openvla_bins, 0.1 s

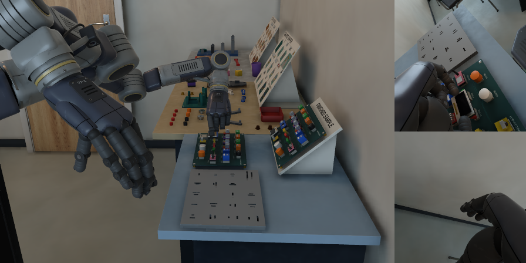R -117 56 548, 2 93 38, 90 15 -42, 96, tips 15 -12 123, 21 106 124, 4 106 125, -13 107 122, -28 104 102. L 50 10 1267, 0 93 36, 8 -35 93, 21, tips 17 -22 107, 17 -71 107, 6 -45 63, -10 -43 56, -22 -42 51. Base. Camera 1355, -3 -93 -38

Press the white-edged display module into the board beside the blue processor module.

128 128 128 128 128 128 255 128 128 128 128 128 128 128 128 128 128 128 128 128 128 128 124 124 145 128 128 128 17 128 128 128 128 128 128 128 128 128 128 128 128 128 128 128 128 128 128
